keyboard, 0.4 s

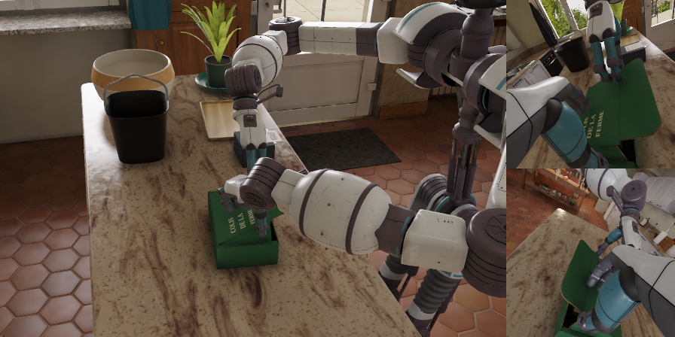R 38 781 1181, 8 99 -10, 4 -11 -99, 52, tips 22 21 153, 30 93 154, 6 93 155. L 13 805 1013, 9 98 18, 60 9 -79, 95, tips 21 0 153, 30 -116 155, 6 -116 154. Base. Camera 938, 2 55 84, 100 -3 0

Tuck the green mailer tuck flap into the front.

R> d23 r20 s25 i11 q5 l2 x12 thumb 0 3 0 index 0 -3 0 middle 0 -4 0 L> a24 f1 w18 k6 q11 l11
